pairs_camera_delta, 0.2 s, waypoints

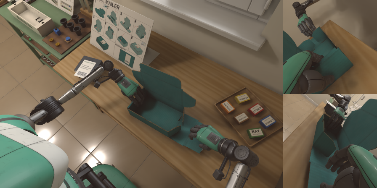R 231 197 797, -7 34 94, -69 -70 20, 31, tips 15 23 124, 21 70 125, 4 70 125, -13 71 122, -27 72 110. L -35 41 965, 32 63 70, -65 -39 65, 3, tips 16 -54 122, 21 -73 124, 4 -72 124, -12 -70 121, -28 -73 109. Base. Camera 870, -9 -50 -86

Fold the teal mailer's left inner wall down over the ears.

R: position x=+0 y=+0 z=+0 rotation rx=-0.4 ry=-0.1 rz=+0.4 grip=-1 thumb thumb_x=+0 thumb_y=-1 thumb_z=+0 index index_x=+0 index_y=+0 index_z=+0 middle middle_x=+0 middle_y=+0 middle_z=+0 little little_x=+0 little_y=+0 little_z=+0 | L: position x=-1 y=-5 z=+3 rotation rx=+0.2 ry=+1.0 rz=+1.8 grip=-3 thumb thumb_x=+4 thumb_y=-28 thumb_z=-18 index index_x=+0 index_y=+19 index_z=-5 middle middle_x=+0 middle_y=+7 middle_z=-2 ring ring_x=+0 ring_y=+3 ring_z=-1 little little_x=+0 little_y=+0 little_z=+0 | base forward=+0 left=+0 turn_left=+0.0
